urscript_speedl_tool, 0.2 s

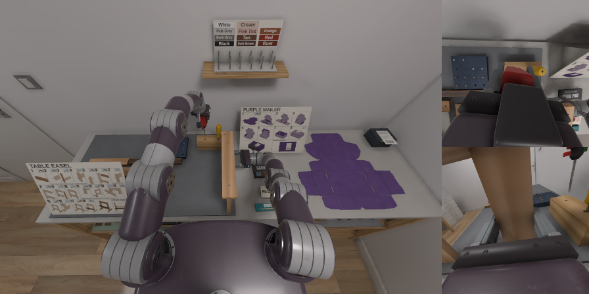R 39 798 513, -100 1 -2, -2 0 100, 70. L -97 650 699, 6 88 47, 99 1 -15, 46. Base. Head -1 53. Camera 921, 0 80 60, 100 0 0

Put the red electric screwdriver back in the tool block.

speedl(in_tool([0.000, 0.000, 0.000, 0.00, 0.00, 0.00]), a=5) # right
rq_move(94) # right
speedl(in_tool([-0.010, 0.000, 0.019, 0.00, 0.00, 0.00]), a=5) # left
rq_move(157) # left
set_base([0.000, 0.000, 0.00])
set_head([0.00, 0.00])
